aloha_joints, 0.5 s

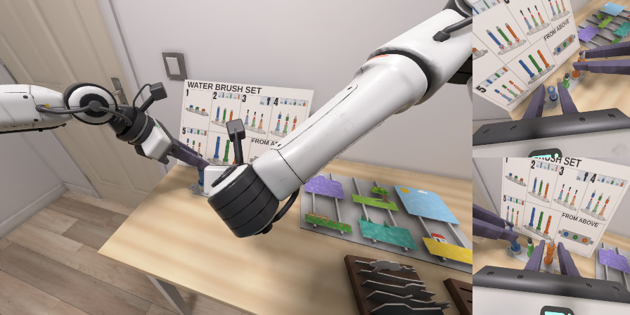R joints 122 16 -116 130 -121 91 131, 478 -102 968, 80 -20 -57, -24 -97 0, 33. L joints 114 33 -113 97 -62 40 -14, 537 3 969, 25 -59 -77, -92 -39 0, 33. Torso joints 288. Base. Head -12 38. Camera 154 -18 1270, 77 -16 -62, -21 -98 0
[1.994, 0.581, -1.966, 1.694, -1.082, 0.698, -0.242, 0.26, 2.137, 0.273, -2.031, 2.273, -2.116, 1.587, 2.279, 0.26, 0.288, 0.000, 0.000, 0.000, -0.208, 0.663]

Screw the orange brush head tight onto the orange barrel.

[2.023, 0.603, -1.949, 1.703, -1.064, 0.733, -0.240, 0.26, 2.215, 0.662, -2.123, 2.397, -2.245, 1.104, 1.738, 0.26, 0.289, 0.000, 0.000, 0.000, -0.208, 0.663]
